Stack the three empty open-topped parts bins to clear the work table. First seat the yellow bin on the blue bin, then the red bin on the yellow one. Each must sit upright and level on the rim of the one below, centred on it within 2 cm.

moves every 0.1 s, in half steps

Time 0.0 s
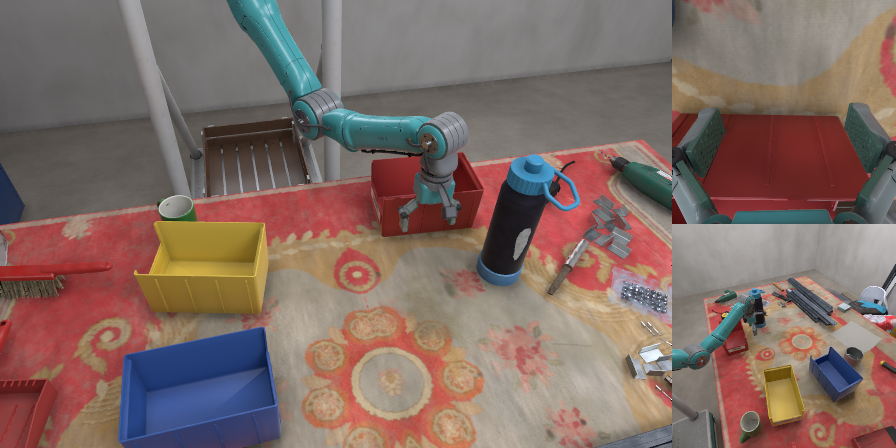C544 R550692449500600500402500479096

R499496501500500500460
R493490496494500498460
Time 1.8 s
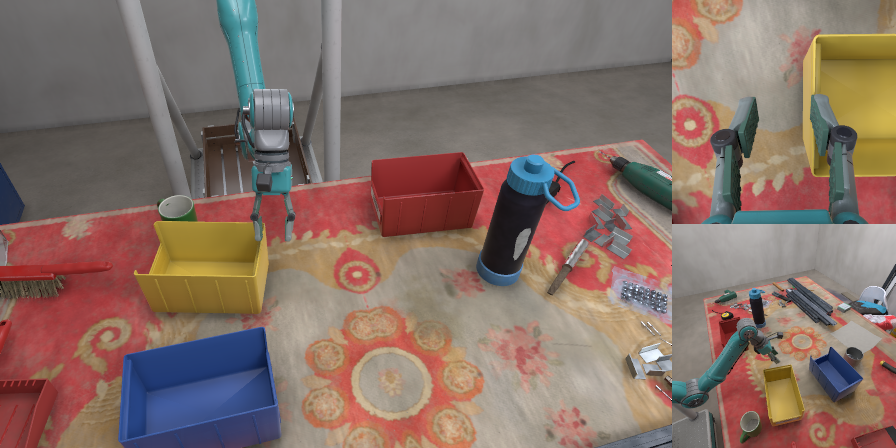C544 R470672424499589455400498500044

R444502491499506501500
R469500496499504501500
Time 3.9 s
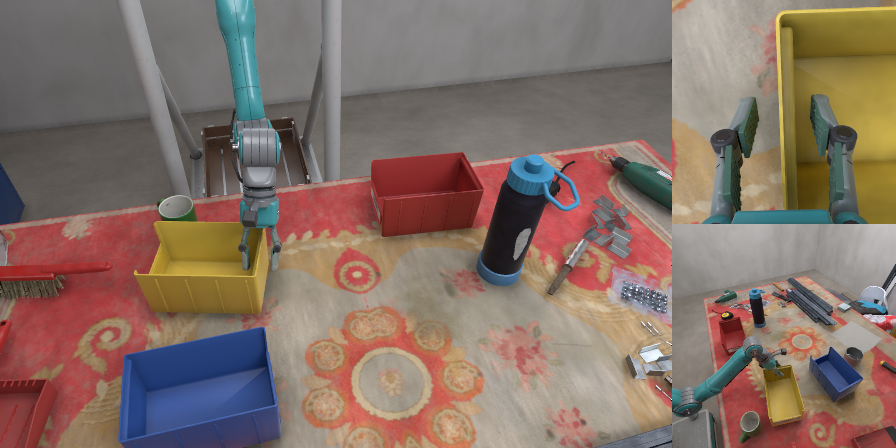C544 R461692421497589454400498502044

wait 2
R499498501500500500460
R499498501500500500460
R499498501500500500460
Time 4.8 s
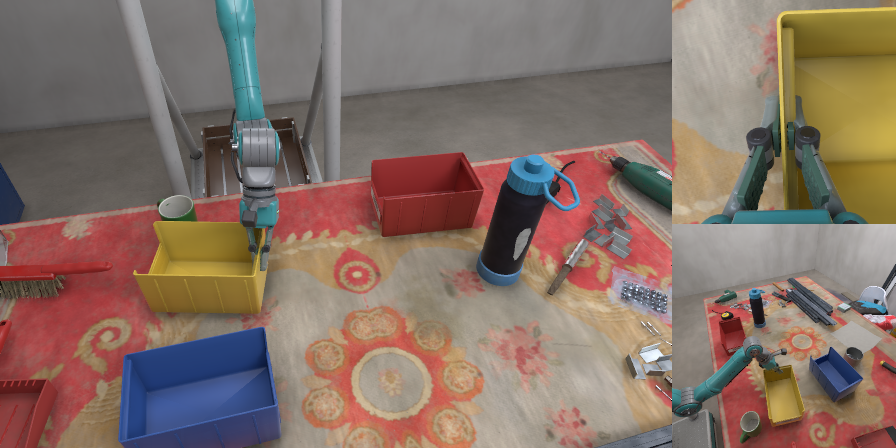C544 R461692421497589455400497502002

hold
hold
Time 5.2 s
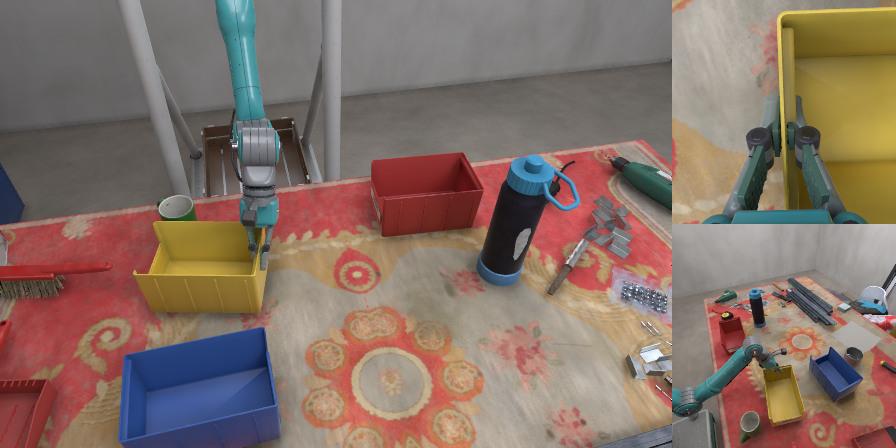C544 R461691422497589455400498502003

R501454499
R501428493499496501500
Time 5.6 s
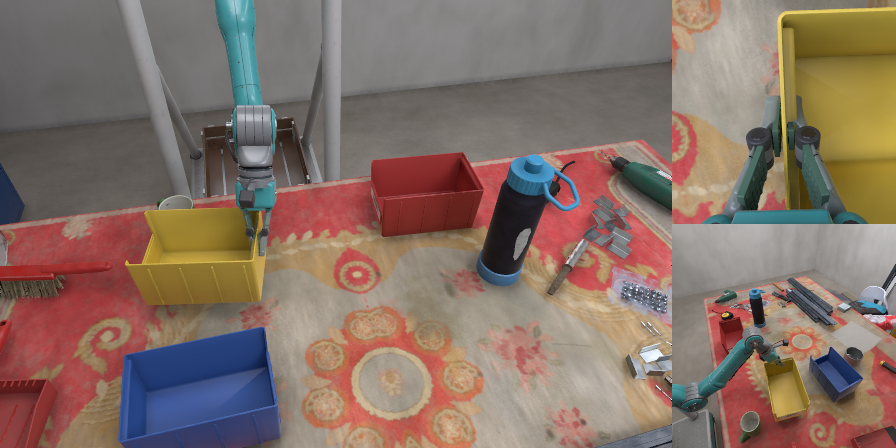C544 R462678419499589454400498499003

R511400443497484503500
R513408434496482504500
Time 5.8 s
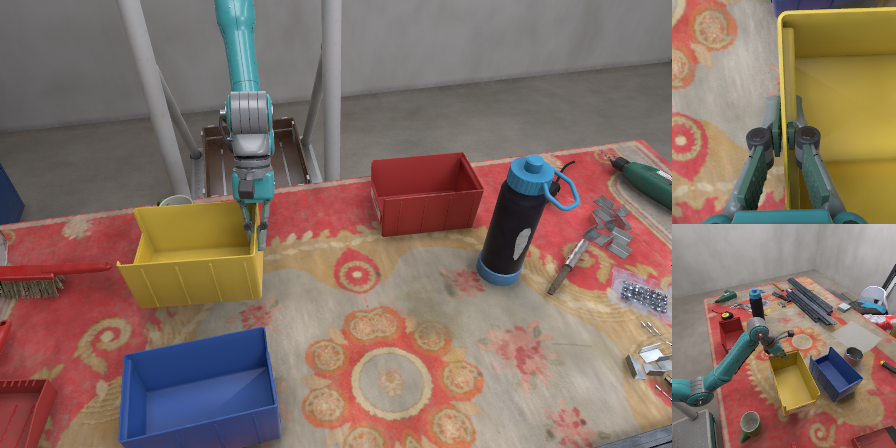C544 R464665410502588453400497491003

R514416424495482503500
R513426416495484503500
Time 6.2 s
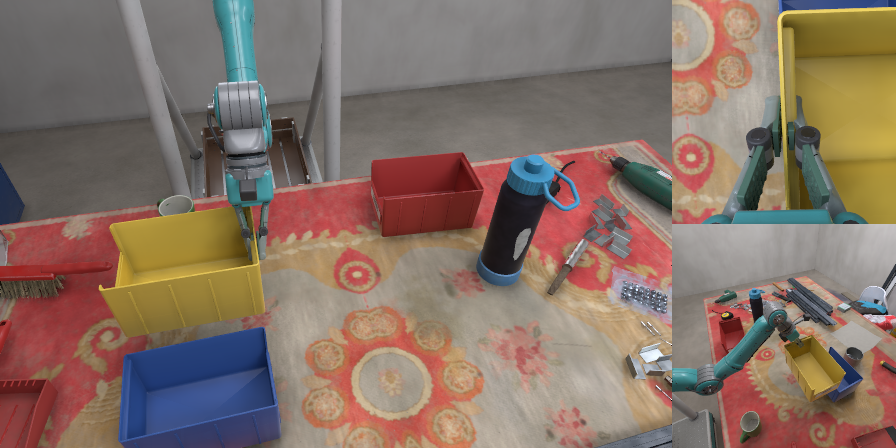C544 R467652391507588452402496479003

R512480399500490503500
R511490400500492503500
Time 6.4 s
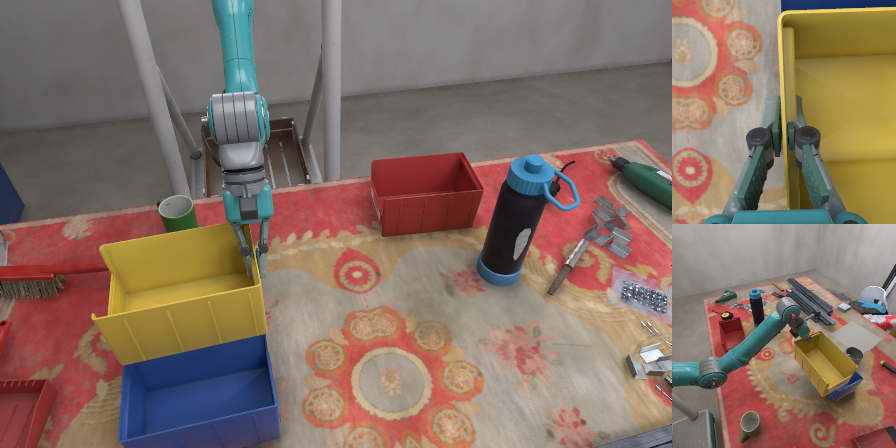C544 R469651379509588454403496475003

R512502409500492503500
R508506419500494503500
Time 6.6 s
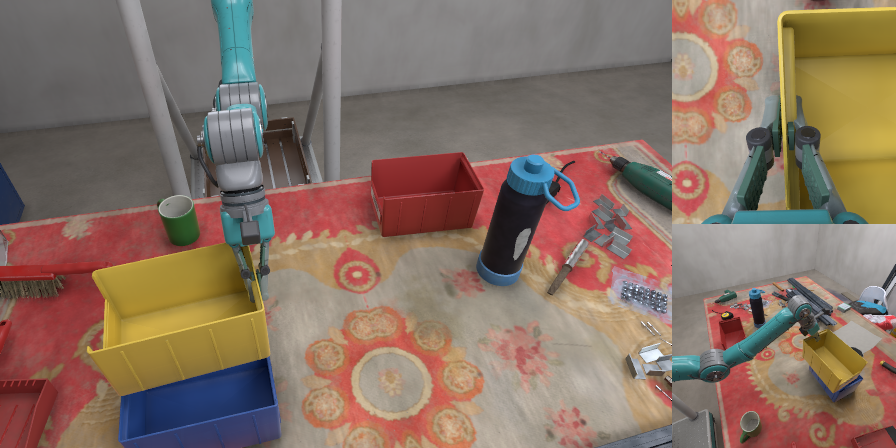C544 R470652369510589455404496471003

R505508435500496503500
R504504450499496504500
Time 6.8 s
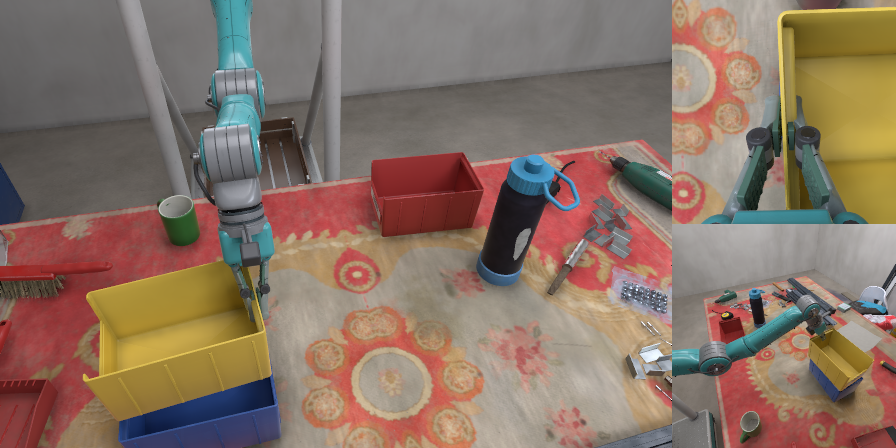C544 R471653362511589456405496469003

R504504469
R502502483499500501500
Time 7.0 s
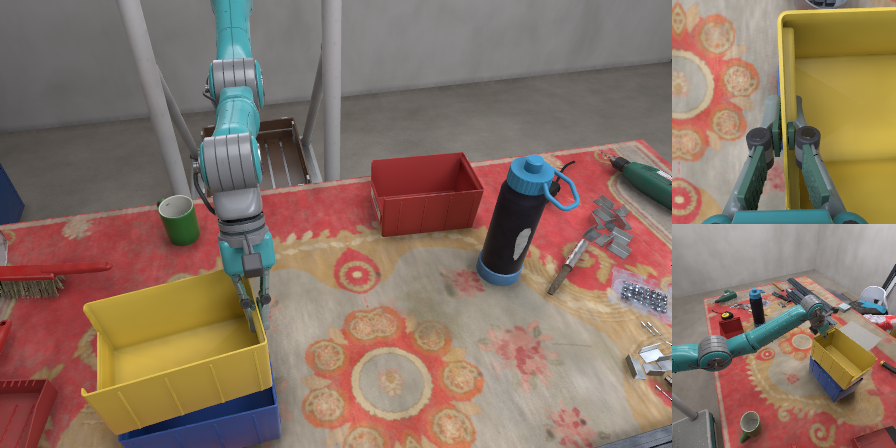C544 R471653359511589456405496469003

R501500493499500501500
hold
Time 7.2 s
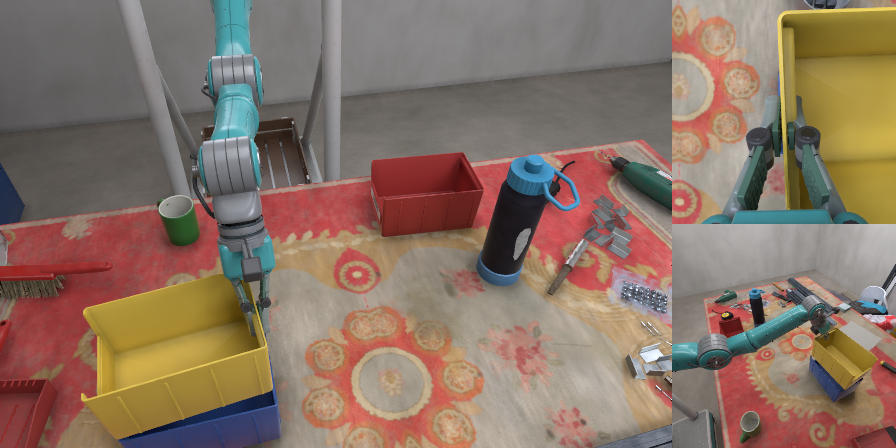C544 R471654358511589456405496468003

hold
hold
R502506504
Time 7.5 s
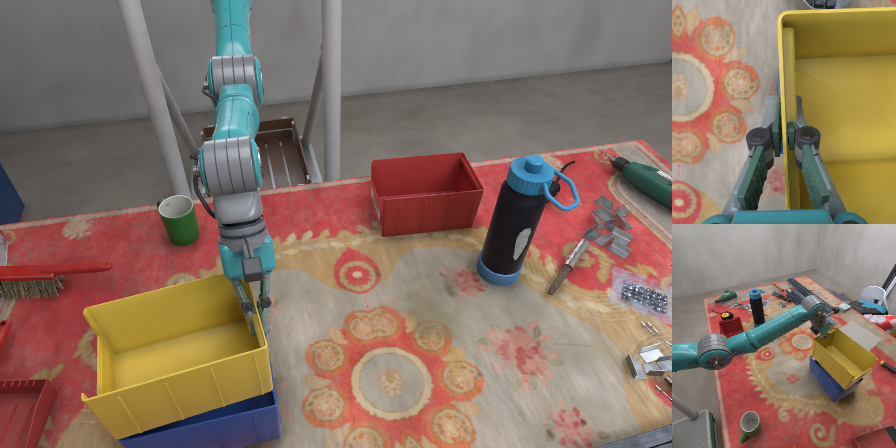C544 R471654358511589456405496469003

R503516505499500504500
R502522504
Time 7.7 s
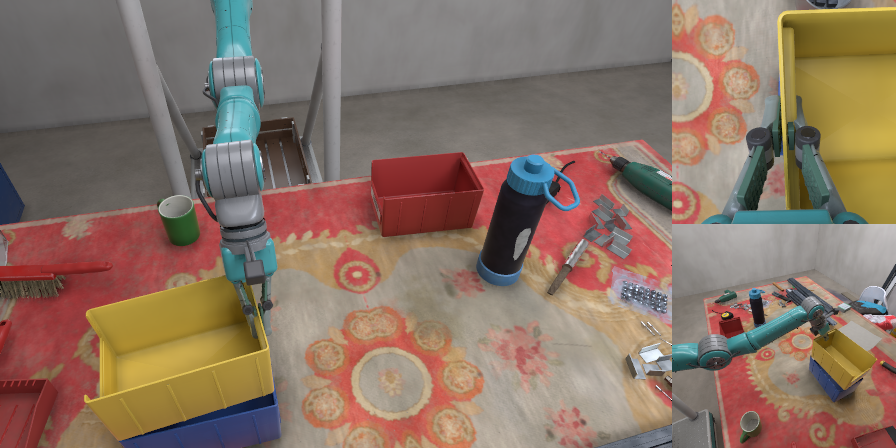C544 R472656358511589456405496468003

R500518503
R500512503
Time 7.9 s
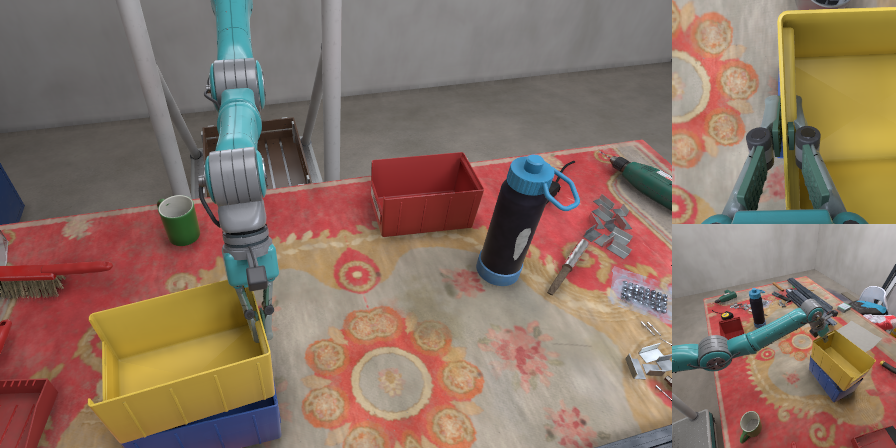C544 R472659358510589456405495468003

R500508503
hold
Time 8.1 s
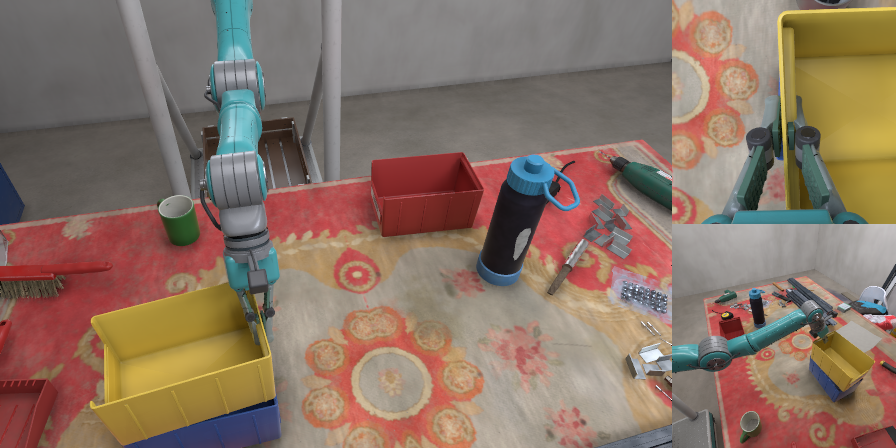C544 R472660358510589456405495468003

hold
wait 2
R500498503500500500538
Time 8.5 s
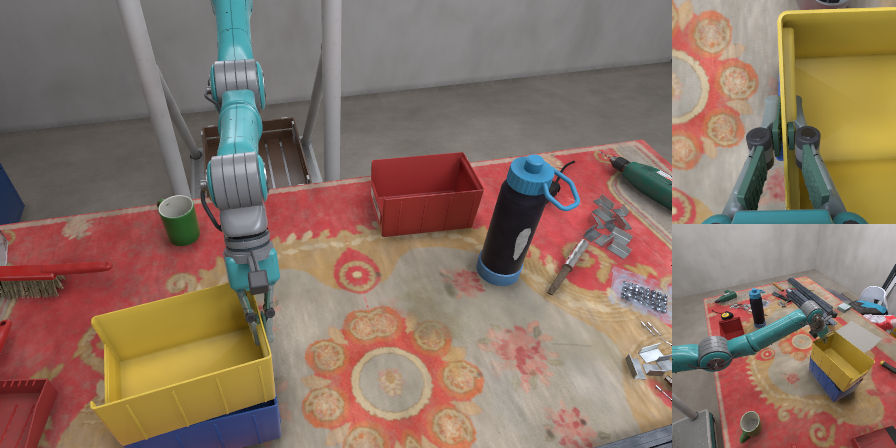C544 R472660358510589456405495469003

hold
hold
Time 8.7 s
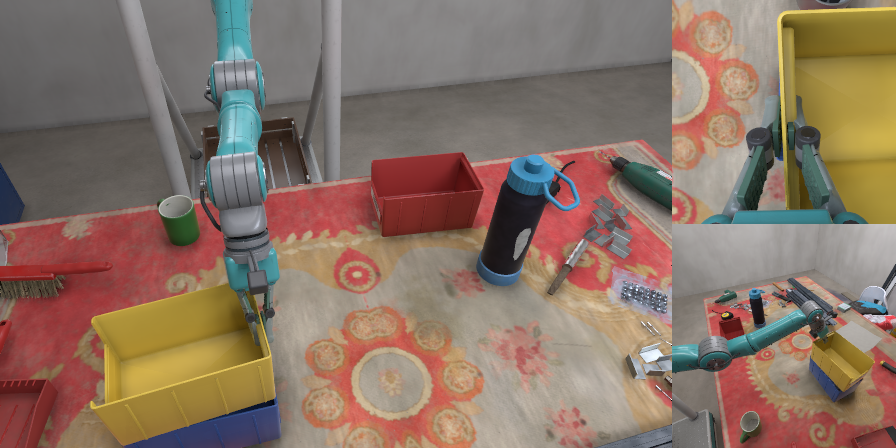C544 R472660358510589456405495469003

hold
hold
hold
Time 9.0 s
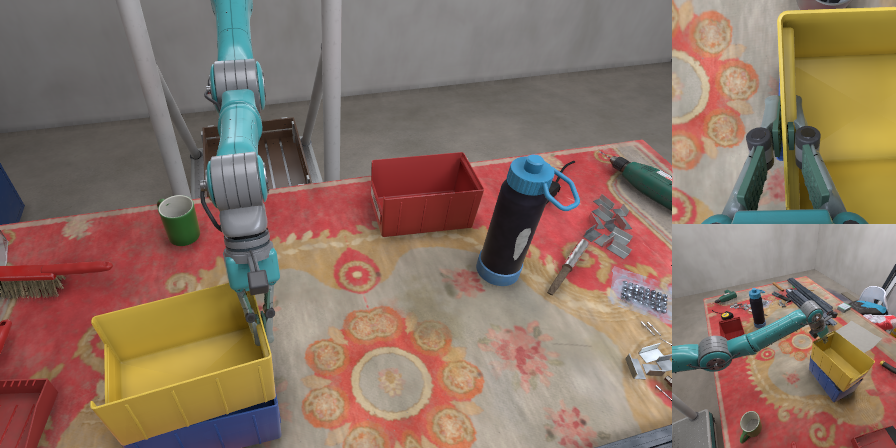C544 R472660358510589456405495469003

hold
hold
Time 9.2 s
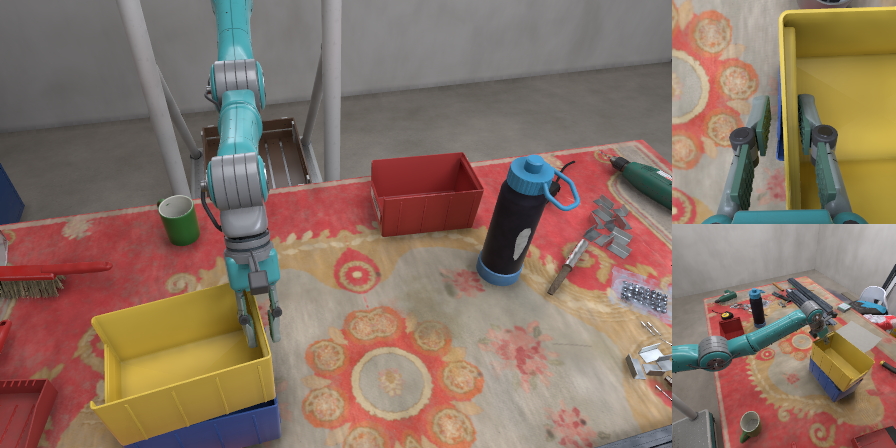C544 R472661358510589456405495469032

hold
hold
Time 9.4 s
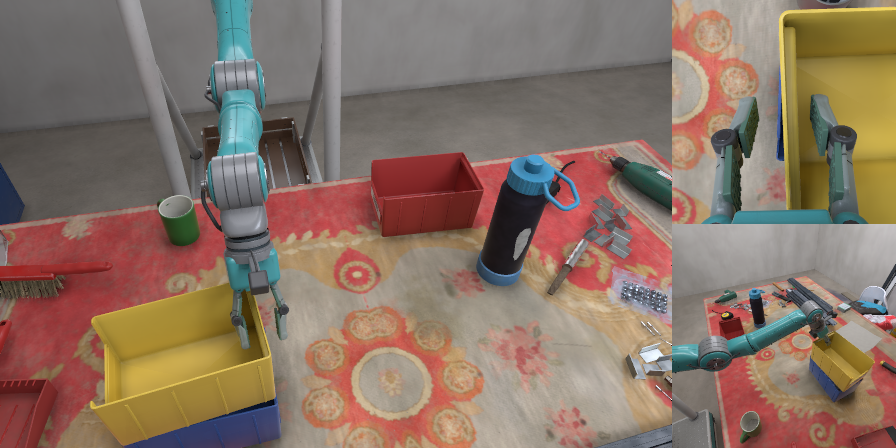C544 R472661358510589456405495469044

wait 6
R499490504
R499478504
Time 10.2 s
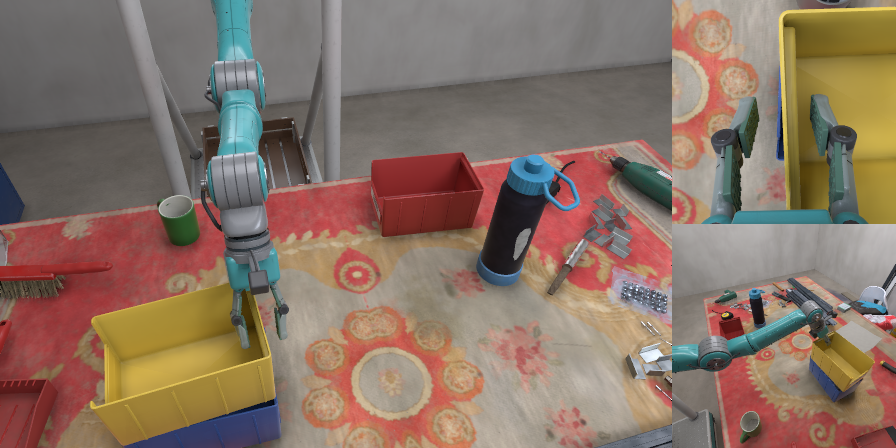C544 R472660359510589456405495468044

R500462503
R502444504
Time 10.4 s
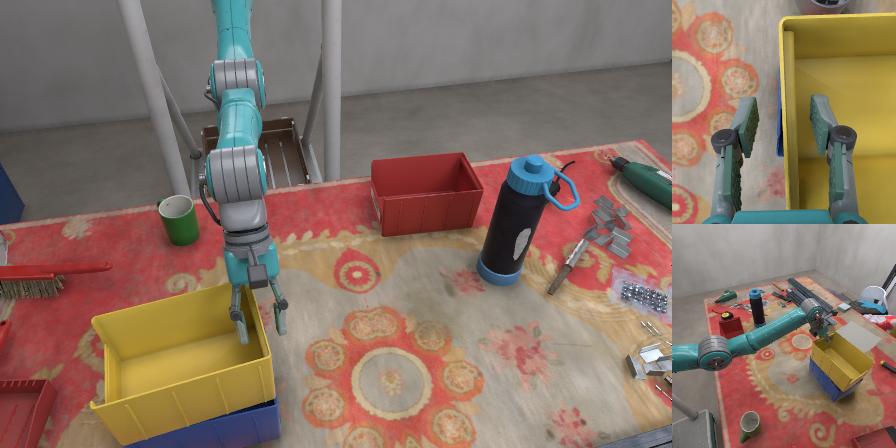C544 R472657359510589456405495469044

R512422516499494501500
R526416534499488501500
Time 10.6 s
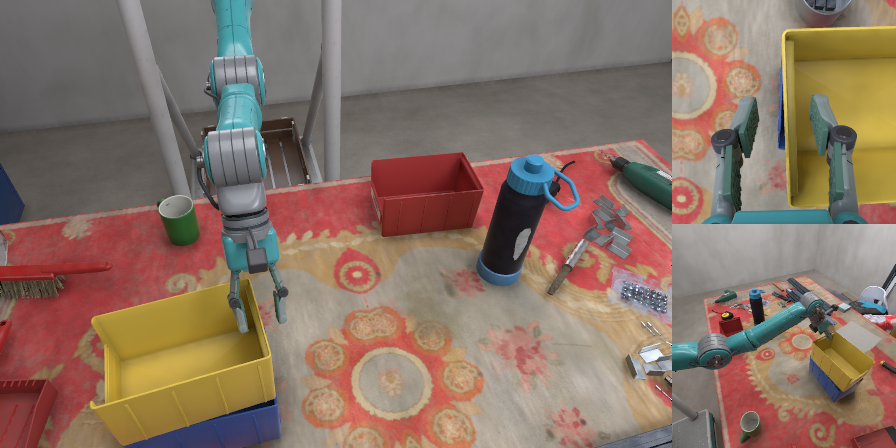C544 R473649360510589455406494467044

R549442559499478501500
R566478580500468500500
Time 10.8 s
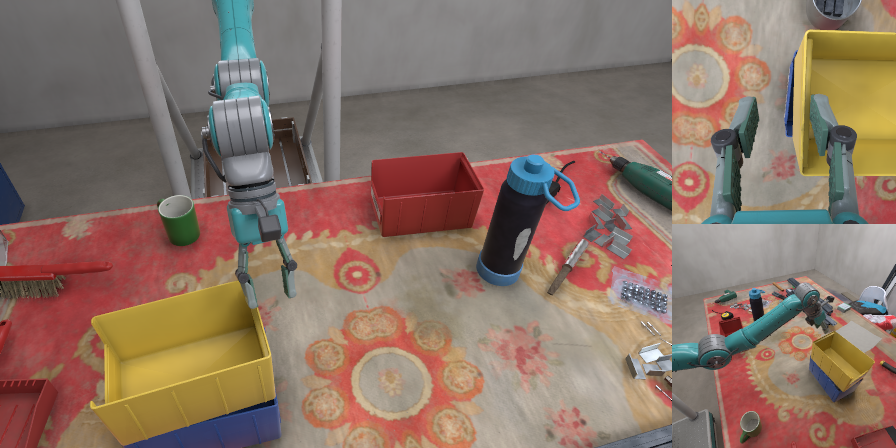C544 R478641366513589455409494460044

R575506590501466499500
R576518592501466499500
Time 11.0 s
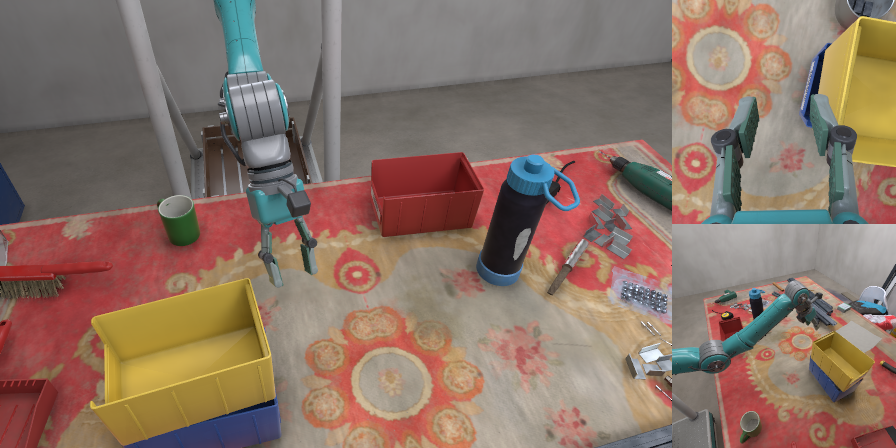C544 R484641373518588457413494451044

R576526592503464497500
R575528593503464497500
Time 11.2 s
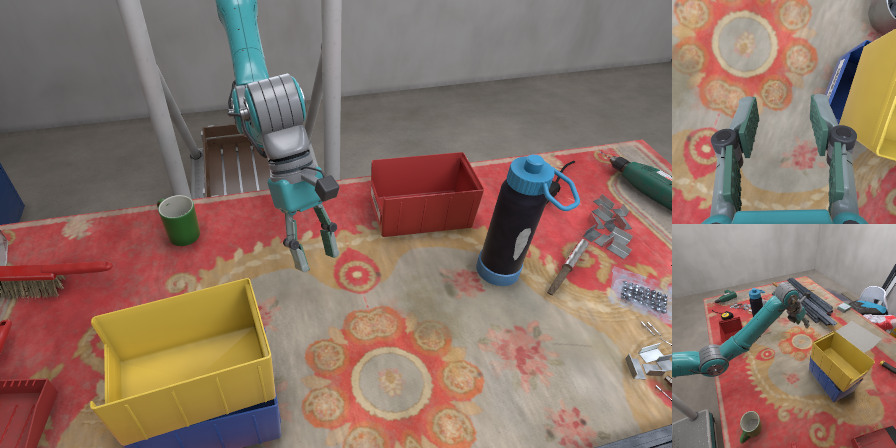C544 R494644385525588460422495438044

R572530593503466497500
R572532593503466497500
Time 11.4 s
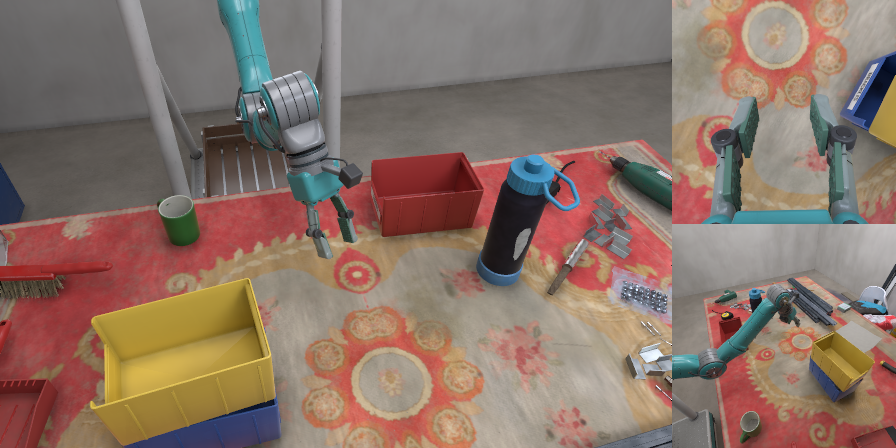C544 R502648395531588464430495429044

R572534593503464497500
R572534593501464496500
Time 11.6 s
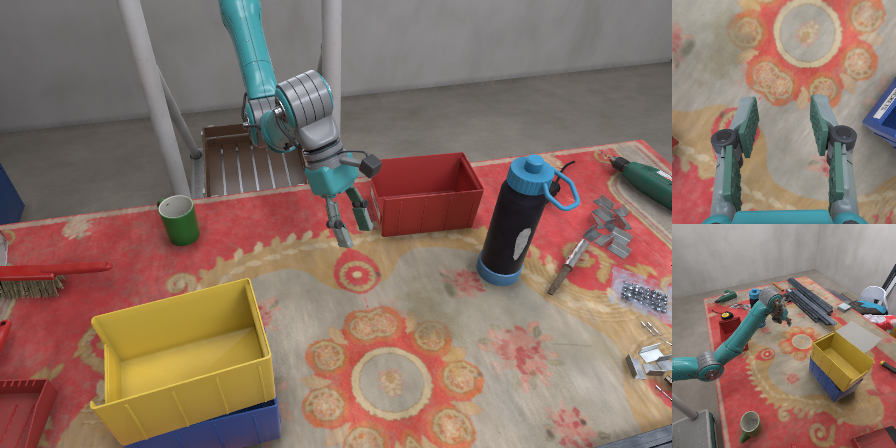C544 R508650402535588468437496422044

R569534594501464496500
R569534594500464497500
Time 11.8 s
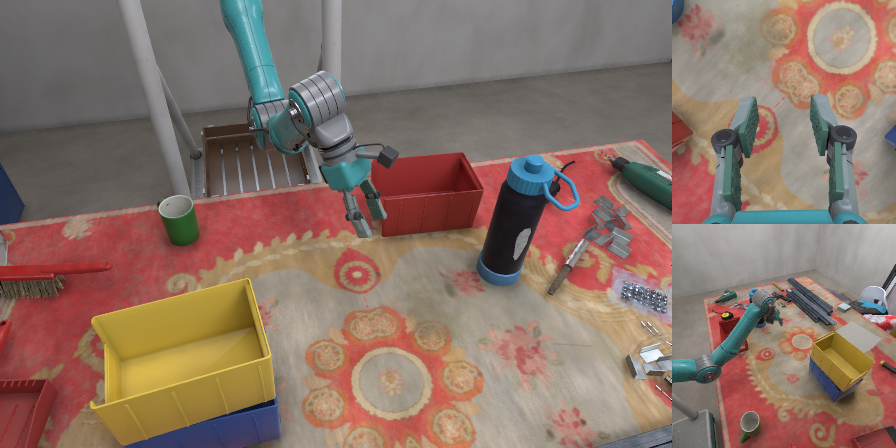C544 R517655415541587474451497413044

R571532595501464499500
R569532596503464497500
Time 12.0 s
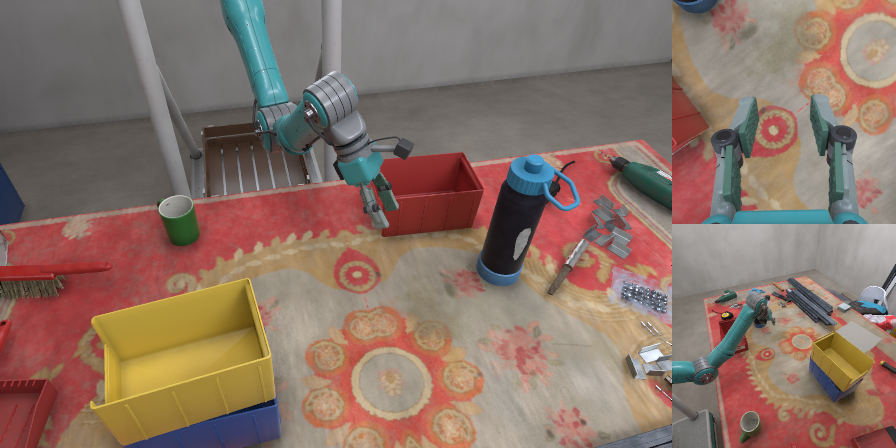C544 R525659425544587479462497407044

R567534597501464496500
R567534597501464496500
